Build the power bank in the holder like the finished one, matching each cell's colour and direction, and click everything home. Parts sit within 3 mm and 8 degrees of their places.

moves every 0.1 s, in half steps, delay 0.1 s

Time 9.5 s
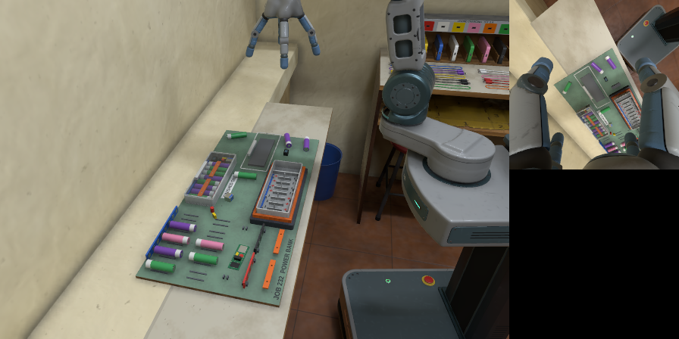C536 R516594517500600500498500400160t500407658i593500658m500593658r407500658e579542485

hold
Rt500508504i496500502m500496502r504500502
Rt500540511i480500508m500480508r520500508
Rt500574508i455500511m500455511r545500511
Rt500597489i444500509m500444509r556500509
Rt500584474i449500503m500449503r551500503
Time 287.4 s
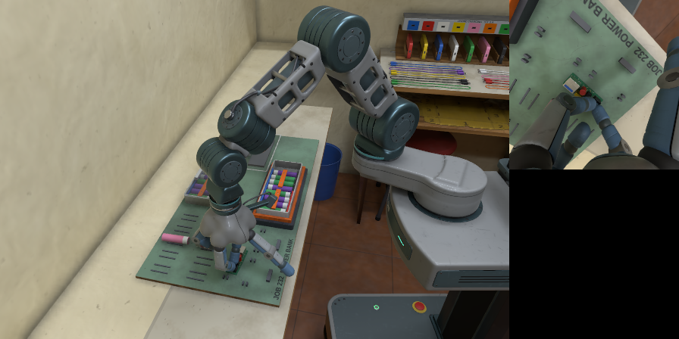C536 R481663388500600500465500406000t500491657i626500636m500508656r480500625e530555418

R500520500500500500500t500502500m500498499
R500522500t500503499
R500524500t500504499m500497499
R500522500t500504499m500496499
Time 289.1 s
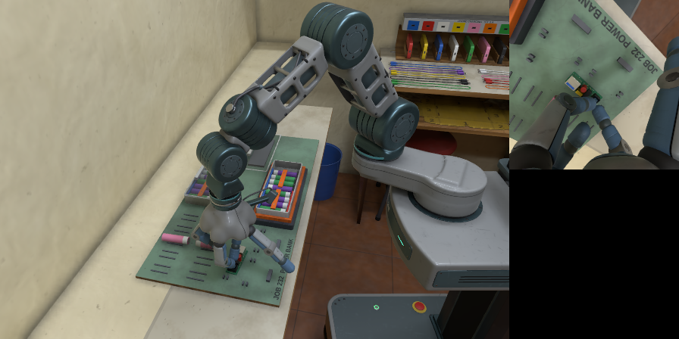C536 R481660388500600500465500406007t500486657i626500636m500512657r480500625e532554419

Rt500496500
Rm500503500
hold
hold
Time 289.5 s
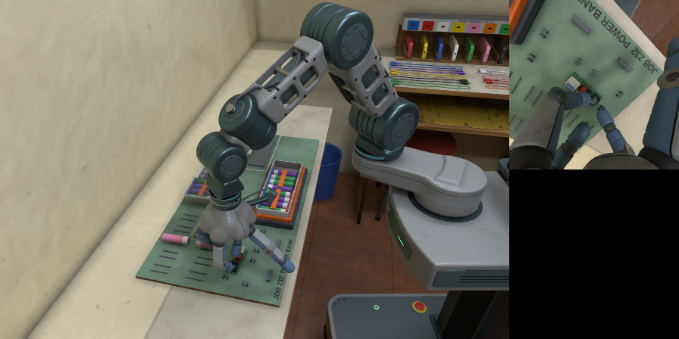C536 R481660388500600500465500406021t500480658i626500636m500520657r480500625e532554419

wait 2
R502496504498516501500
R504492509498536501500
R505492515496556502500
R506494517497570504500
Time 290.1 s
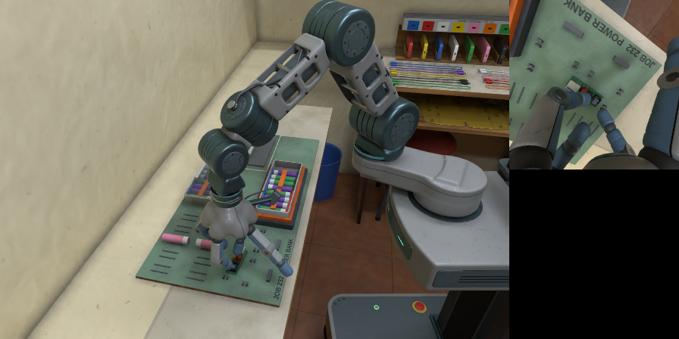C536 R482659390499600499444498417021t500480658i626500636m500520657r480500625e533552421

R508496521497582504500
R509498520495588504500
R510498522496590506500
R510498522498590505500
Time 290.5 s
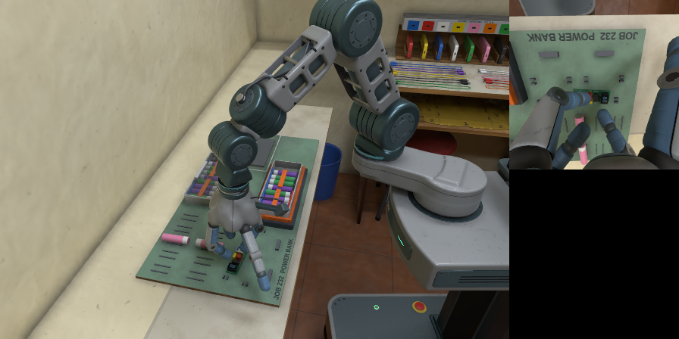C536 R483658395494600498406494467021t500480658i626500636m500520657r480500625e537549423

R509498518498586505500e517492508
R507500519500578504500e512498506
R507500514502564504500
R504500509502546504500
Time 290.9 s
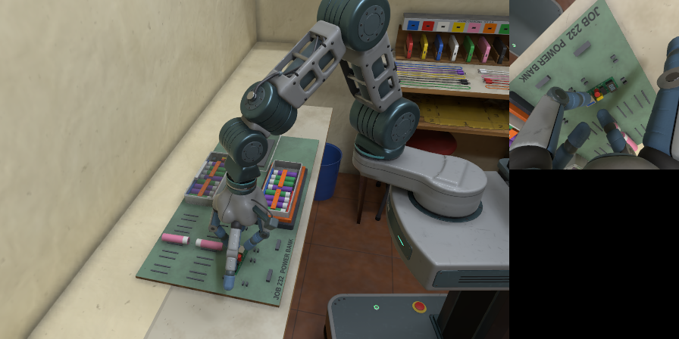C536 R485658399491600502403491524021t500480658i626500636m500520657r480500625e540548424

R502500504501524502500
R502500504500508500500
hold
hold
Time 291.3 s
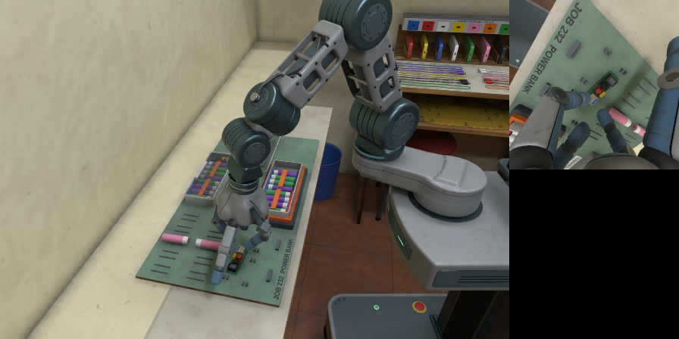C536 R485658399490599504407490535021t500480658i626500636m500520657r480500625e540548424

R499516498
R499530498
R500530500
R500520500
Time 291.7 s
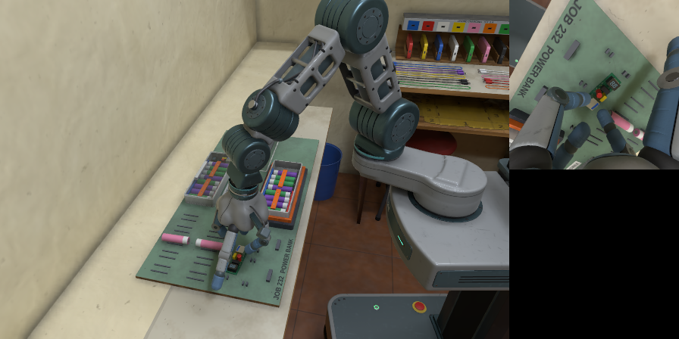C536 R485663399491599504407490534021t500480658i626500636m500520657r480500625e538549423

R501510502
R500504500
hold
hold
Rt500504500m500496500
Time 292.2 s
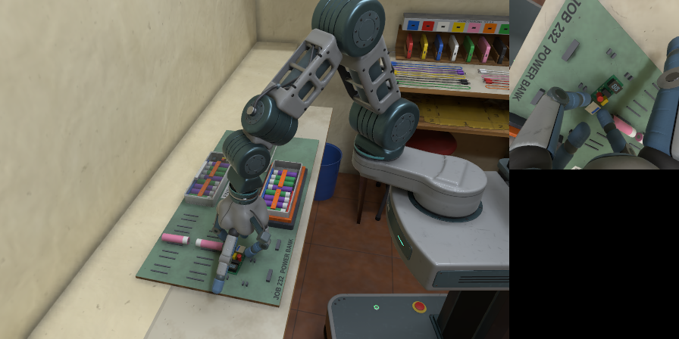C536 R485664399490599504407490534021t500480658i626500636m500520657r480500625e537550422

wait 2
Rt500503500m500497500
Rt500504499m500496499
Rt500505498m500495499
Rt500505497m500493498
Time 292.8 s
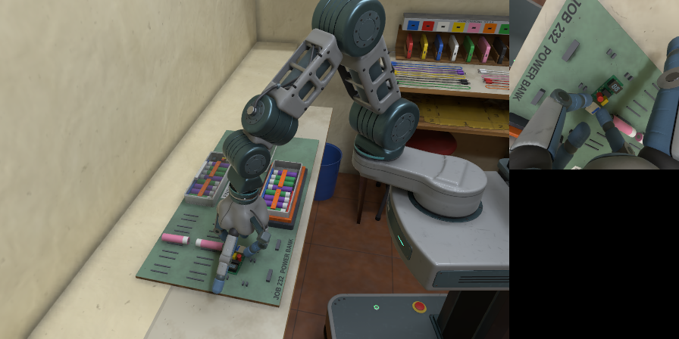C536 R485664399490599504407490534015t500483658i626500636m500517658r480500625e537550422

Rt500506497m500492497
Rt500506497m500491495
Rm500490494
hold
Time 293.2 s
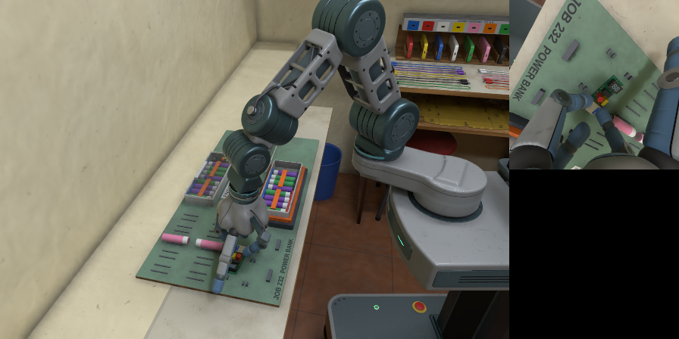C536 R485664399490599504407490534014t500484658i626500636m500517658r480500625e537550422

hold
hold
R502476504500502500500
R506452513500508500500
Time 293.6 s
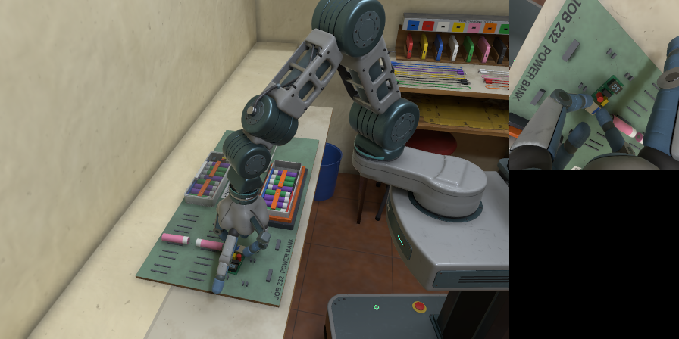C536 R485664399491599504407490534014t500484658i626500636m500517658r480500625e538549423

R521444539502524499500
R536448567505542497500
R546458589505554497500
R551468600506560495500
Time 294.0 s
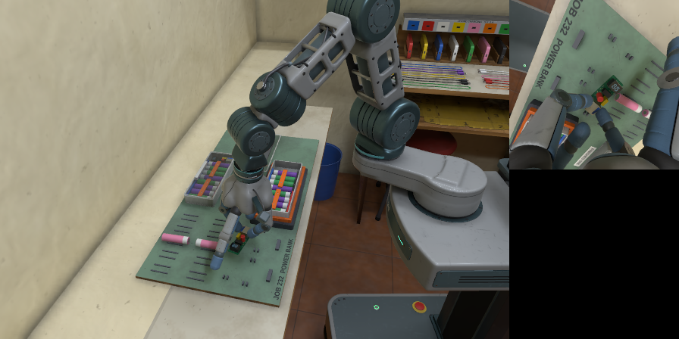C536 R490652410492599508416489554014t500484658i626500636m500517658r480500625e549544431

R551478604506562493500
R551486604506564493500
R552490606506564493500
R552492606503564492500
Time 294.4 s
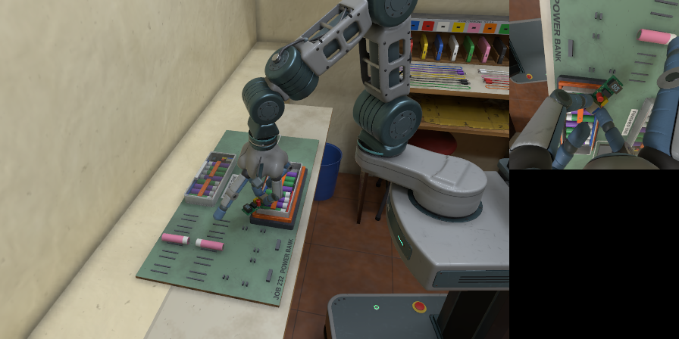C536 R502648432501599513449490585014t500484658i626500636m500517658r480500625e558542441

R552494606503564492500e529498542
R552498606503564492500e524500542
R551502602503560492500
R547508595500556491500
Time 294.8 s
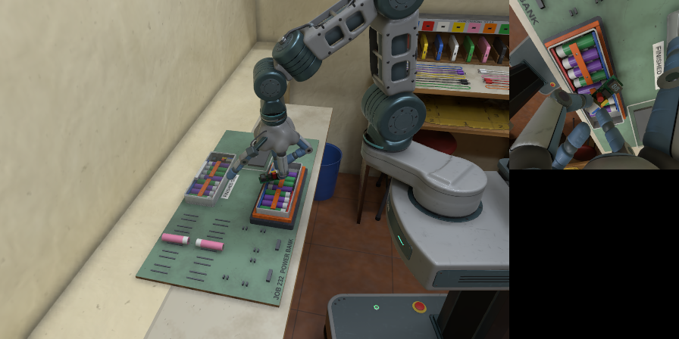C536 R513647455513599511494490599013t500484658i626500636m500517658r480500625e564541450

R539512577499546494500
R528512555500534496500
R515508528501518497500
hold
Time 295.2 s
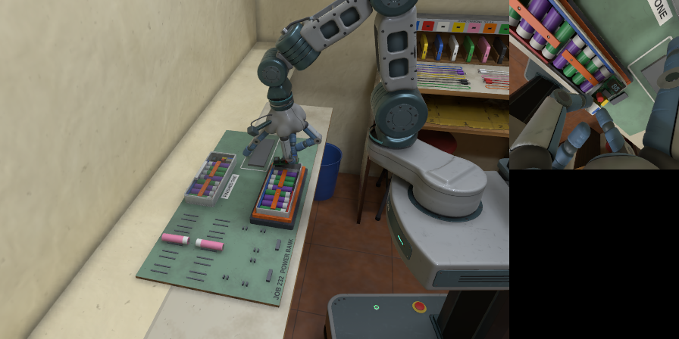C536 R521649470520598505524490597013t500484658i626500636m500517658r480500625e564542454

hold
hold
hold
R499514498502498504500
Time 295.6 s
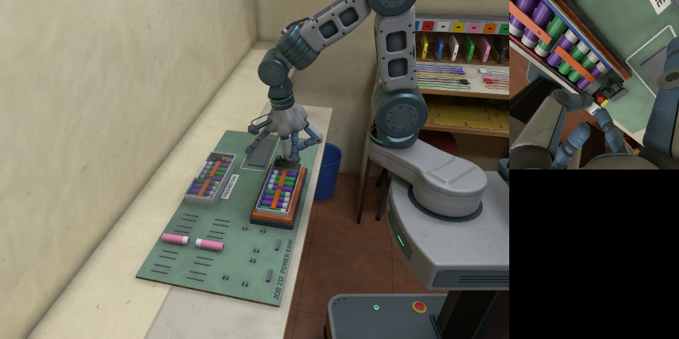C536 R521650470520598505525490596013t500484658i626500636m500517658r480500625e564542454

R499526498502498508500
R499526498502498508500
R502516499501500506500
R502508499
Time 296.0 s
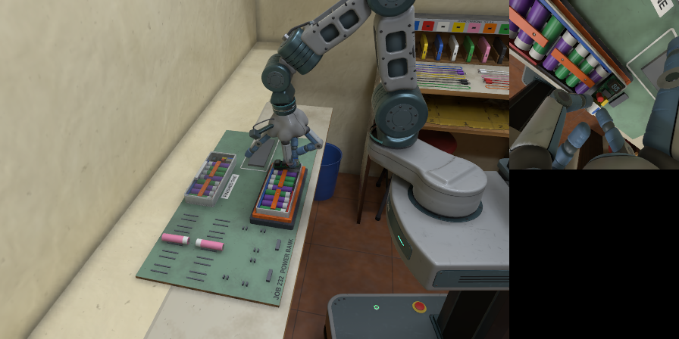C536 R520654470515599507524490597013t500484658i626500636m500517658r480500625e563542454

hold
hold
hold
Rt500492500m500504500
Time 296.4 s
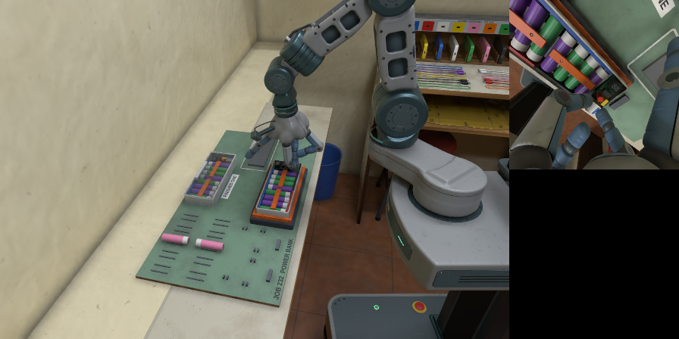C536 R521655470514599507524490596013t500484658i626500636m500517658r480500625e564542455

Rt500489499m500506500
Rt500487499m500507500
Rt500496500m500503500
Rt500504501m500499500
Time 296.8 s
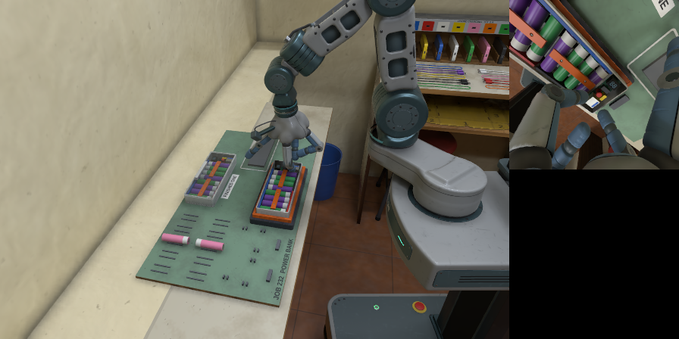C536 R521655470514599507524490596031t500472657i626500636m500522657r480500625e564542455

Rt500507501
Rt500506500
hold
hold
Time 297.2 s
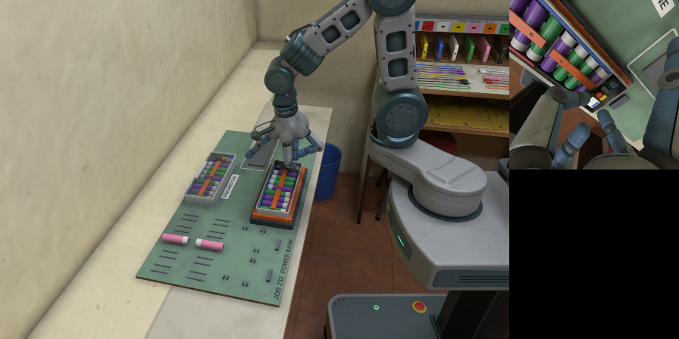C536 R521655470514599507524490596022t500480657i626500636m500520657r480500625e564542455

R498494501498484501500
R496486502497466504500
R496488502494444505500
R494494501492426506500
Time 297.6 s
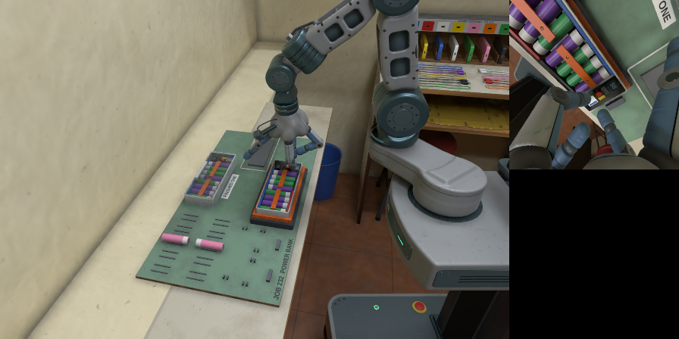C536 R520653470511599507501493600021t500480657i626500636m500520657r480500625e567542455

R491498504489414505500
R491498504488408503500
R491500504487406502500
R491502504487408500500
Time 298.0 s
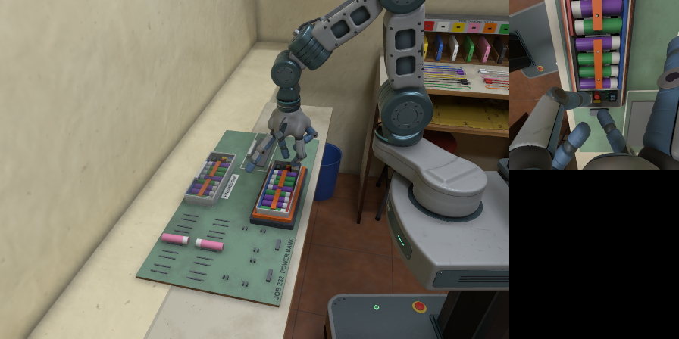C536 R518653471504600503439500579021t500480657i626500636m500520657r480500625e570542457

R491506504488414497500
R493508503489422496500
R495510503494440496500
R495514503496462497500
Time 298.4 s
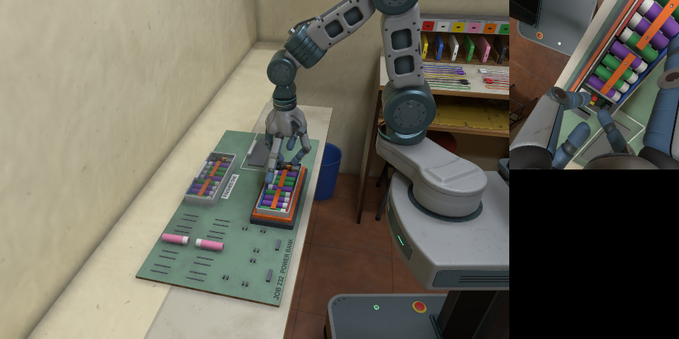C536 R516654471506600498406507534021t500480657i626500636m500520657r480500625e566543460

R498520501497482499500
R500522500
R500518500e493508508
R500518500
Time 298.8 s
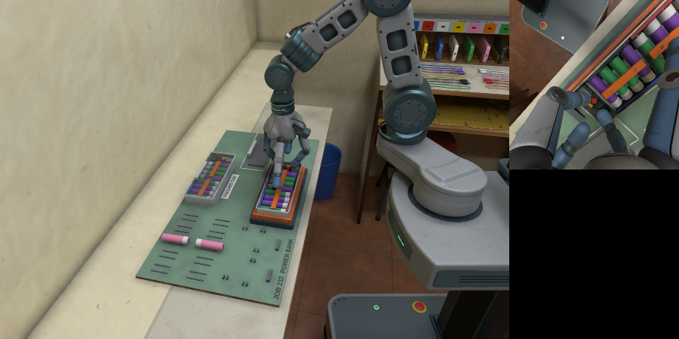C536 R516657471507600498404507526021t500479657i626500636m500520657r480500625e564544461

R500522500t500501501m500501501
R500526500t500502501m500502502
R500526500m500502503
R500524500t500501502m500502503
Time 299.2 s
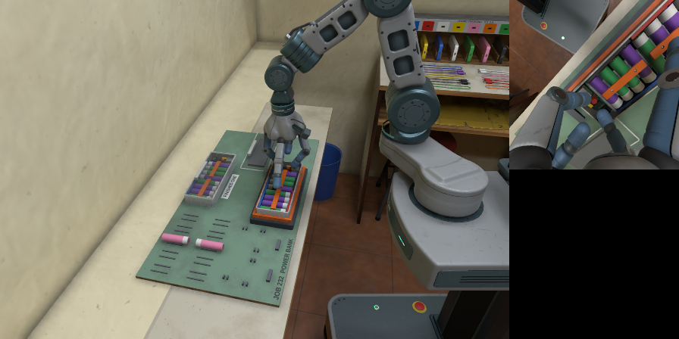C536 R516657471507600498404508526020t500480657i626500636m500519657r480500625e564545461

R500516500t500501502m500503504
R500508500m500504503
R500500500t500500501m500505502
R500492500t500499499
